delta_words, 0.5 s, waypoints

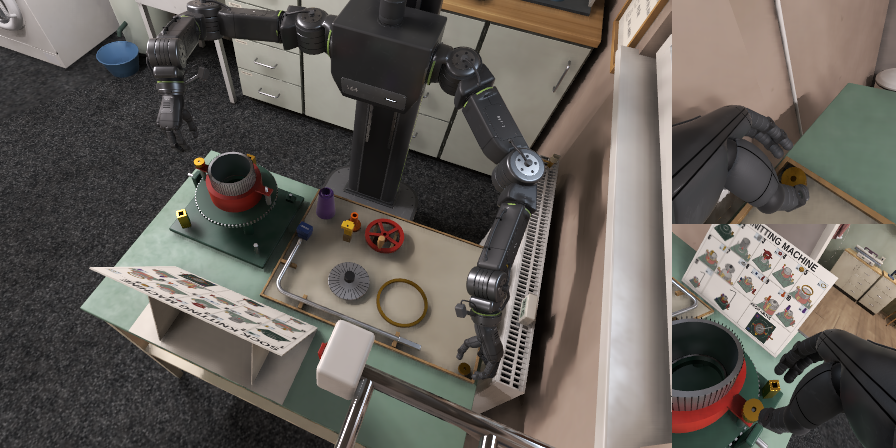R -337 735 724, 22 97 -4, -23 1 -97, 36, tips 13 15 105, 20 63 105, 5 64 106, -9 33 55, -18 33 50. L 340 931 235, -38 88 -28, -60 0 80, 37, tips 13 -14 104, 20 -65 105, 5 -64 105, -8 -34 56, -18 -33 51. Base. Camera 981, 3 83 55, 100 -4 0

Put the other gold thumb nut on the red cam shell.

R right 0 tipaway 0 close 1t500500500m500501500r500500500l500500500 L right 1 down 26 tipaway 0 open 1t500500500l500500500 B500500500
